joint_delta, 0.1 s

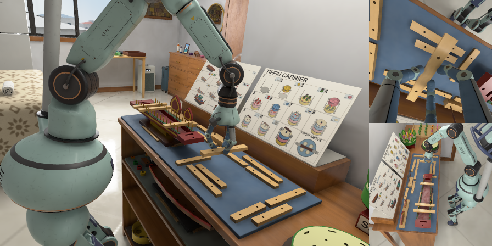R joints 31 25 108 5 41 -121, 394 -244 129, 0 -1 -100, 7 100 -1, 29, tips 0 -24 147, 19 11 146, -18 12 146. Torso joints 289. Base. Camera -144 -860 501, 49 80 -34, 86 -50 7

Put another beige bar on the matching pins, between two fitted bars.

R445464548494487556485t500510496i497493498m501494499
